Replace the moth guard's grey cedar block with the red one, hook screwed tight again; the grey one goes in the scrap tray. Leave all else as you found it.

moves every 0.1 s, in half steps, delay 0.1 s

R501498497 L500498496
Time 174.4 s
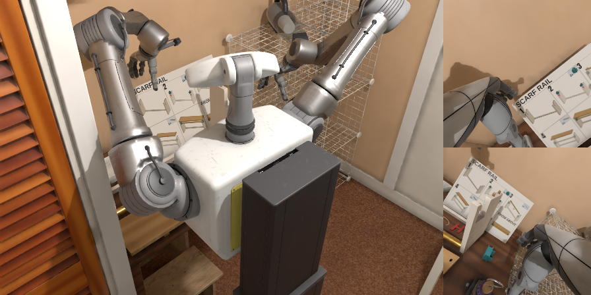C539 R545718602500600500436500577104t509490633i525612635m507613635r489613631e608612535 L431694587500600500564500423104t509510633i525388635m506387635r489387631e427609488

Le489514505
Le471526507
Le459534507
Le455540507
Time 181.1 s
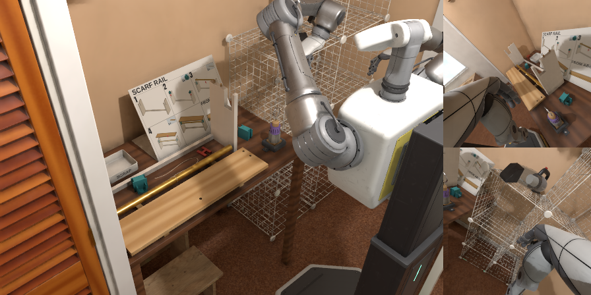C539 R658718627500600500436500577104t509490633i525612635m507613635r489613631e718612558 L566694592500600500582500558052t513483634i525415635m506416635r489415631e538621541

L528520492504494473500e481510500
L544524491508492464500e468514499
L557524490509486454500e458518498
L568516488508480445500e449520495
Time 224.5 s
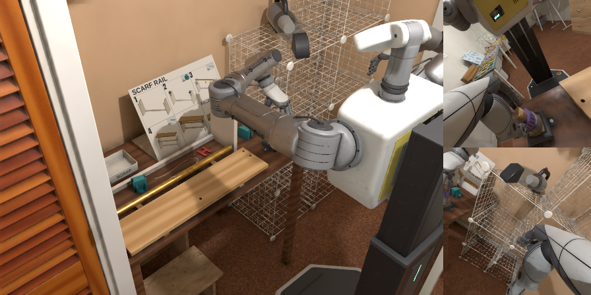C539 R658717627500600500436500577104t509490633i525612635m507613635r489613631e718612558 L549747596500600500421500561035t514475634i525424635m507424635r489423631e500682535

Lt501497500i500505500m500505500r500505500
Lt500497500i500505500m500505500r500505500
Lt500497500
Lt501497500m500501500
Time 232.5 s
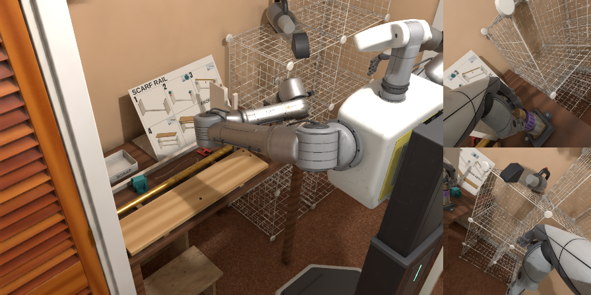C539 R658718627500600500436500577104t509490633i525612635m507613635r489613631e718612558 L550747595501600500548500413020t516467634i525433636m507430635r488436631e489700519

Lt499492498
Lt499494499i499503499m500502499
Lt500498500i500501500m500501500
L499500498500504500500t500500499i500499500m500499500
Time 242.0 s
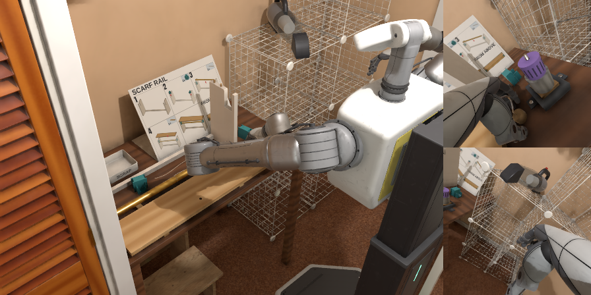C539 R658717627500600500436500577104t509490633i525612635m507613635r489613631e718612558 L535773580500600500557500418053t513483634i524410634m506418635r488419632e482714501

Lt499504500i501504501m500493500
Lt500500499i501507501
L499498498t500498500m501498500
hold
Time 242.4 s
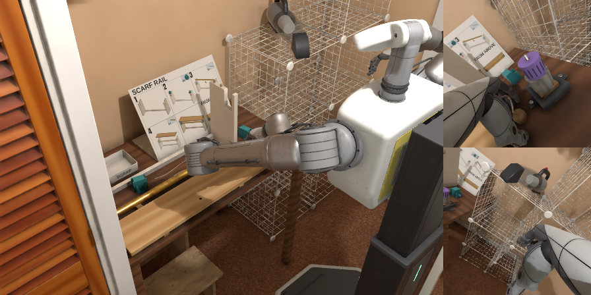C539 R658717627500600500436500577104t509490633i525612635m507613635r489613631e718612558 L535773580500600500557500418061t512488634i525412635m506410635r488412632e482714501

Lm501500500
L501496497t500499500m500502500
L501480497
L501456497
L499430498e487462513
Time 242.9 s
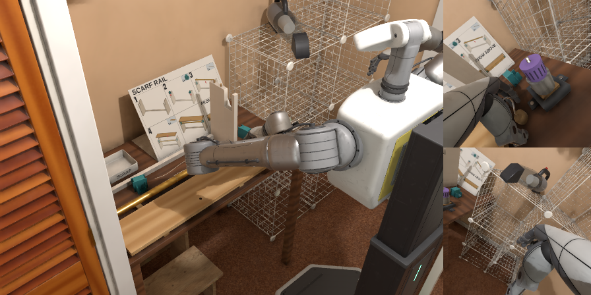C539 R658717627500600500436500577104t509490633i525612635m507613635r489613631e718612558 L535771580500600500557500418058t513486634i525412635m507411635r488412632e482713501

L499410498e486450519
L503400501500502500500e485442521
L508398505500506500500e490440525
L524412523500510500500
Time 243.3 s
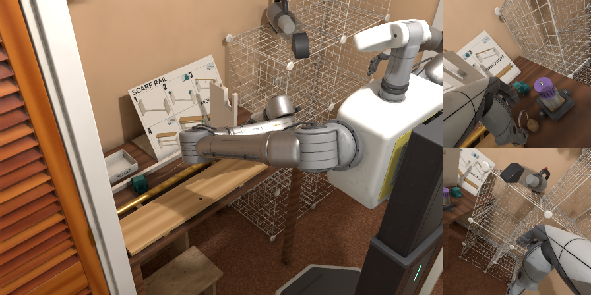C539 R658717627500600500436500577104t509490633i525612635m507613635r489613631e718612558 L535752581500600501556501417058t513486634i525412635m507412635r488412632e479704504

L546434546498512501500
L562464560498514501500
L564492563500514500500e548490564
L547522544502514499500e536506538
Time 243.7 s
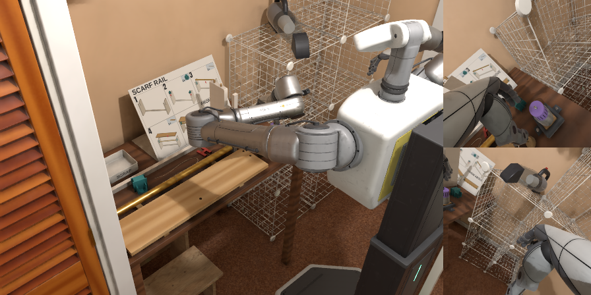C539 R658717627500600500436500577104t509490633i525612635m507613635r489613631e718612558 L545741591499600500548500412058t513486634i525412635m507412635r488412632e483696515

L521550518502512499500e517524508
L503560501502508499500
L498552497
L498534497
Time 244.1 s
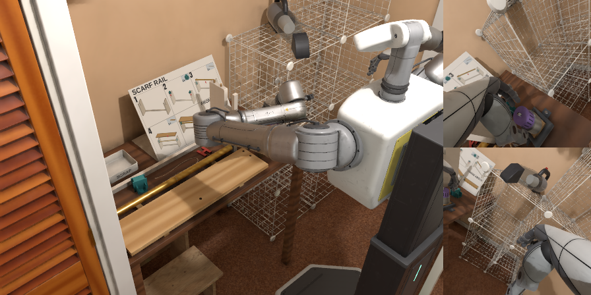C539 R658717627500600500436500577104t509490633i525612635m507613635r489613631e718612558 L549750595499600499542500409058t513486634i525412635m507412635r488412632e488699519

hold
hold
hold
hold
hold
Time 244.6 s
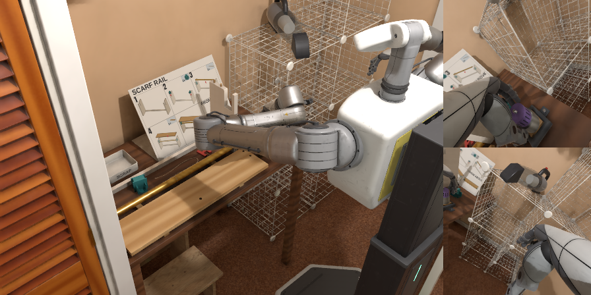C539 R658717627500600500436500577104t509490633i525612635m507613635r489613631e718612558 L549754595500600500542500409058t513486634i525412635m507412635r488412632e488702518

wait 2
Lt501496500i500504500m500504500r500504500
Lt501493500i500507500m500507500r500507500
Lt502490500i500510500m500510500r500510500
Lt502490500i500511500m500511500r500511500
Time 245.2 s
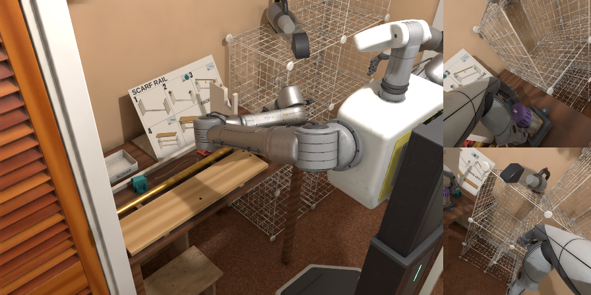C539 R658717627500600500436500577104t509490633i525612635m507613635r489613631e718612558 L549754595500600500542500409051t513482634i525416635m507415635r488415632e488702518

Lt500497500i500502500m500501500r500505500
Lt501487497i499507499m499503499r500504500
Lt502476493i499512497m499505498
Lt502473492i499516496m500508498
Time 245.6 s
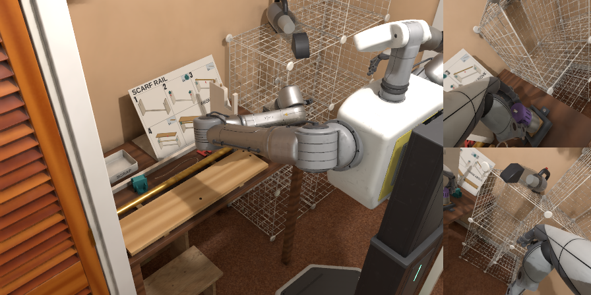C539 R658717627500600500436500577104t509490633i525612635m507613635r489613631e718612558 L549754595500600500542500409036t514474634i525423635m507422635r488425632e488702518

L501484497t502474492i498519495m500509498
L501464497t502475492r500503500
L501446497t501476493
L501440497t501478494i498516496m500507498e495462510
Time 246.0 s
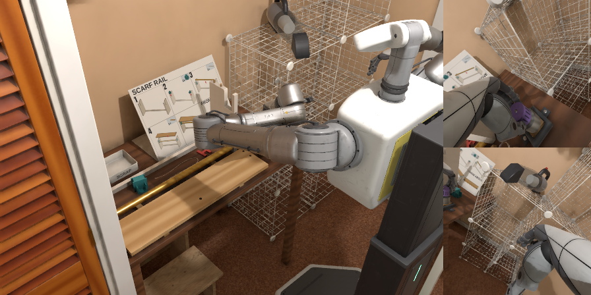C539 R658717627500600500436500577104t509490633i525612635m507613635r489613631e718612558 L549751595500600500542500409032t515472633i525423635m506425635r488427632e488700518

L494442506500502500500t501481495i498514497m500506498e492456510
L487446520500506500500t501483495i499512497m500505498
L474474541500510500500t500485496
L460512564500510500500t500490498i499509498m500503499
